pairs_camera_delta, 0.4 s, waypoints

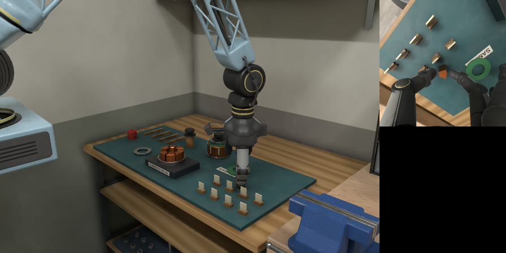R 144 135 972, 2 93 36, 7 -36 93, 28, tips 0 -27 176, 30 124 157, 0 25 178, -30 124 157. Camera 497, -3 -95 -32

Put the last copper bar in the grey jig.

position x=+1 y=+1 z=+0 rotation rx=+0.0 ry=-0.1 rz=-0.2 grip=-4 thumb thumb_x=+0 thumb_y=+3 thumb_z=+0 index index_x=+0 index_y=+0 index_z=+0 middle middle_x=+0 middle_y=-4 middle_z=+0 ring ring_x=+0 ring_y=+0 ring_z=+0
